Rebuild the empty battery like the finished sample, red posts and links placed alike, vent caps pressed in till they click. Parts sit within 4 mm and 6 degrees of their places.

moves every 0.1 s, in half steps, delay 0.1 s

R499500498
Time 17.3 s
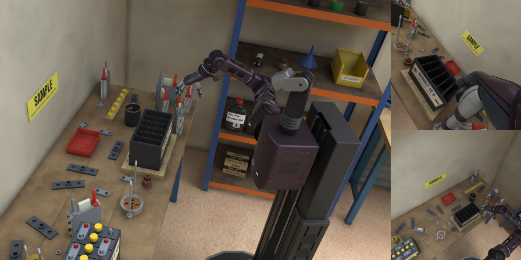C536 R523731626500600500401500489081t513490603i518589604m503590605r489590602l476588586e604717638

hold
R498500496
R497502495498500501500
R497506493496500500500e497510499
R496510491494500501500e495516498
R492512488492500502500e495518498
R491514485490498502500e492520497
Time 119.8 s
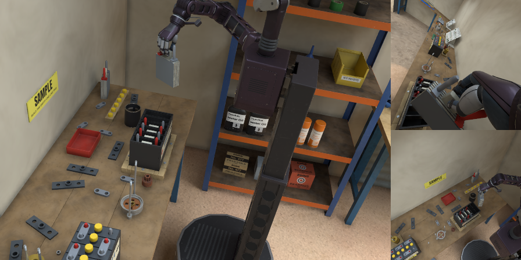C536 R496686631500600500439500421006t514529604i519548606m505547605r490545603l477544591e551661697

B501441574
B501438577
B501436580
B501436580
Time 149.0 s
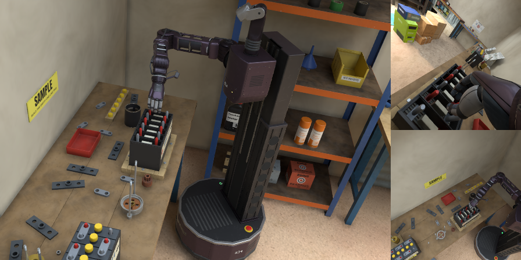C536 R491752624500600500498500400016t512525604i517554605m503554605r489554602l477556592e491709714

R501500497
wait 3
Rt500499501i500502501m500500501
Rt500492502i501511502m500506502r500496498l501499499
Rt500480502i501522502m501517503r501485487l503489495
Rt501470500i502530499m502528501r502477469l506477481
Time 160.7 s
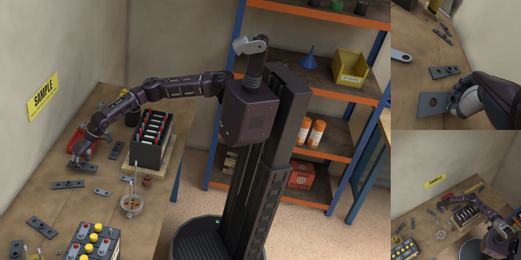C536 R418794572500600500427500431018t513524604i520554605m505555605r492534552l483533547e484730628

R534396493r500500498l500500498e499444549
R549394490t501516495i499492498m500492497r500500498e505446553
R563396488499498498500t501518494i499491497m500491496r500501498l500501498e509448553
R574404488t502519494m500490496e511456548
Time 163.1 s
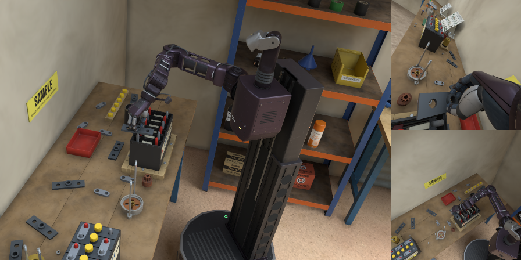C536 R476743579500600499428500431018t513524604i520554605m506554605r491536547l482535543e500703660

B471491500
B488496500
hold
hold
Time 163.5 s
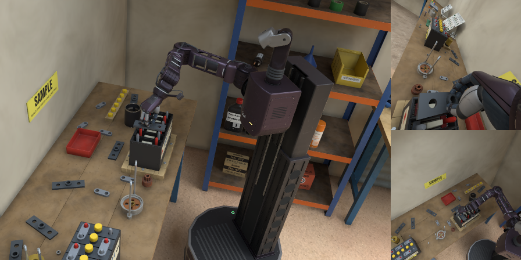C536 R484743585500600499428500431018t513524604i520554605m506554605r491536547l482535543e510704668

hold
hold
hold
hold
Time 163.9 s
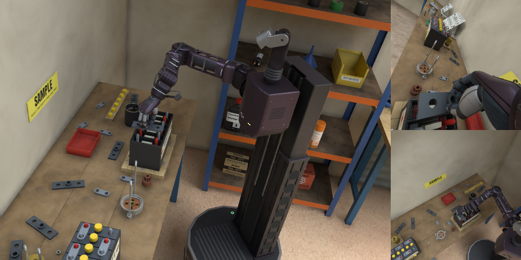C536 R483744585500600500428500431018t513524604i520554605m506554605r491536547l482535543e510704668

hold
R500512496
R498522492
R498526492
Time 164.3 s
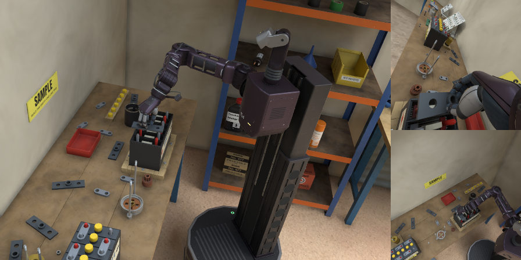C536 R483745584501600500428500431018t513524604i520554605m506554605r491536547l482535543e510704668

R498522496501502502500
R501520497
R504518498
R504514498
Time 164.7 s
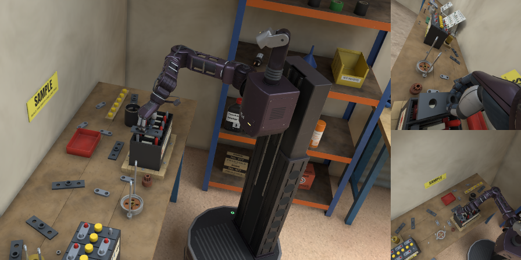C536 R482750584500600500427500431018t513524604i520554605m506554605r491536547l482535543e509706667

R502510499
R502506499
hold
hold
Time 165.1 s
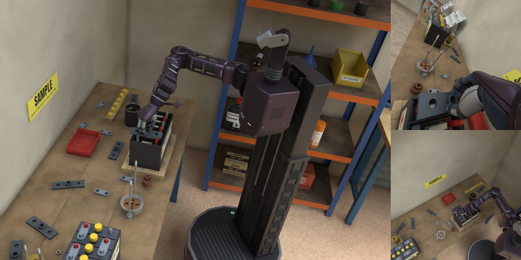C536 R483752584500600500427500431018t513524604i520554605m506554605r491536547l482535543e509708667

hold
R505514496514504502500
R508530494527508505500e480486458
R507536492529508506500e480484452
R504530494522504505500t502516495e486488465
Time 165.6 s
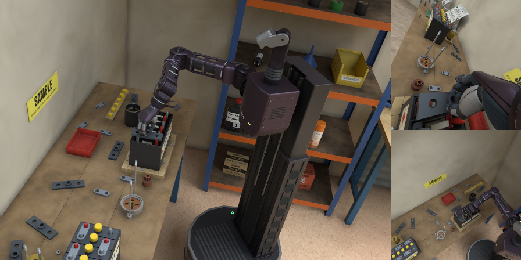C536 R483755584499600508426505433018t513524604i520554605m506554605r491536547l482535543e508707663

R502524499t502518494i498492498m499492497e493498481
R503518501504500500500t502514496i498494499m500494498
R505510497
R508506494
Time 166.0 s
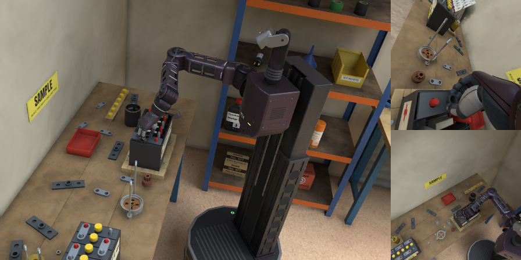C536 R483760583497598518424510435018t513524604i520554605m505555605r491536547l482535543e506706658

R506506493500500496500t502515496i499493498m499493498
R503508496499500494500t502517495i499492498m499492497
R498504501489500496500t502514496i499493498
R498506505480500500500t502517495i499493498
